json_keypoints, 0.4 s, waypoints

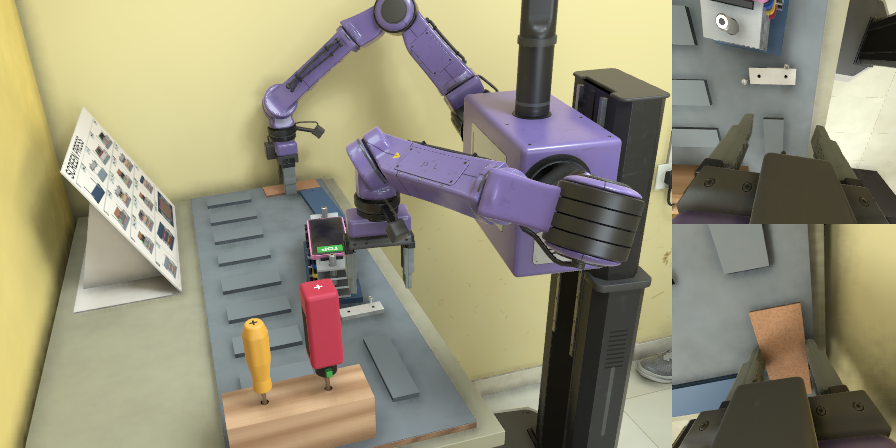R 501 -399 26, 0 0 -100, 16 -99 0, 55. L 375 222 105, 0 0 -100, -100 3 0, 77. Base. Camera 514 1118 662, -7 -89 -45, -99 11 -6
{"right": {"points": [501.0, -399.1, 145.7, 495.1, -362.3, 25.7, 507.1, -436.4, 25.8]}, "left": {"points": [374.9, 222.4, 224.9, 326.3, 223.7, 104.8, 423.7, 221.1, 104.9]}, "base": [0.0, 0.0, 0.000]}

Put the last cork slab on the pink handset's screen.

{"right": {"points": [501.1, -397.6, 165.9, 495.3, -362.8, 45.9, 507.0, -432.9, 46.0]}, "left": {"points": [375.1, 222.6, 224.8, 326.6, 223.9, 104.7, 424.0, 221.3, 104.9]}}
